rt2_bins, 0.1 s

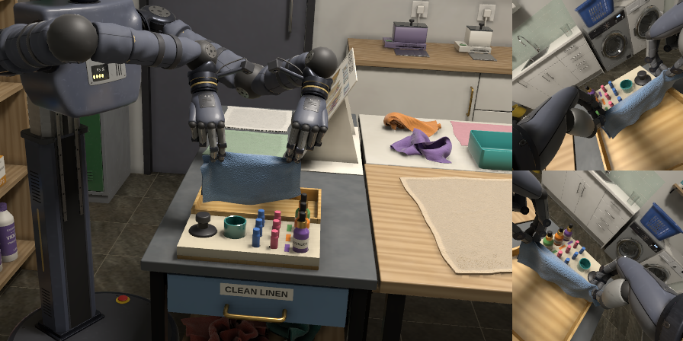R 539 -55 167, 5 5 -100, 71 -70 0, 2, tips 13 40 123, 24 57 125, 6 57 125, -10 43 56, -22 41 51. L 672 51 168, -12 -12 -99, -52 85 -4, 0, tips 20 -43 122, 24 -58 125, 5 -55 123, -10 -43 56, -22 -41 51. Base. Camera 1423 -1101 689, -55 74 -38, 79 61 4

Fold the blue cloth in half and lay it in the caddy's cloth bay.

0 129 131 127 128 128 121 255 128 128 128 128 128 128 128 128 128 128 128 128 128 128 128 132 127 128 128 128 121 255 128 128 128 128 128 128 128 128 128 128 128 128 128 128 128 128 128 128
